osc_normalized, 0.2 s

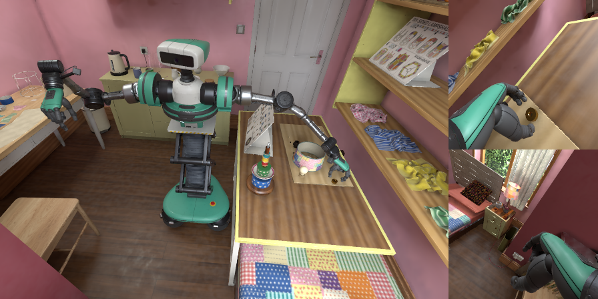R 417 -411 1209, 0 17 -99, 100 10 1, 39, tips 15 10 125, 15 83 126, 6 44 74, -10 40 66, -21 39 59. L 243 862 829, -1 1 -100, -33 -94 0, 49, tips 15 -15 125, 24 -80 125, 6 -79 125, -10 -40 66, -21 -39 59. Base. Camera 1111 249 1705, -77 -3 -64, -6 100 3

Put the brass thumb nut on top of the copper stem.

[0.000, 0.000, 0.000, 0.000, 0.000, 0.000, 0.19, 0.000, 0.000, 0.000, 0.000, 0.000, 0.000, 0.000, 0.000, 0.000, 0.000, 0.000, 0.000, 0.000, 0.000, 0.000, 0.001, 0.003, -0.001, 0.000, 0.000, 0.000, -0.03, 0.000, 0.030, 0.006, 0.000, -0.012, 0.000, 0.000, -0.018, 0.006, 0.000, 0.000, 0.013, 0.000, 0.000, 0.000, 0.000, 0.000, 0.000]
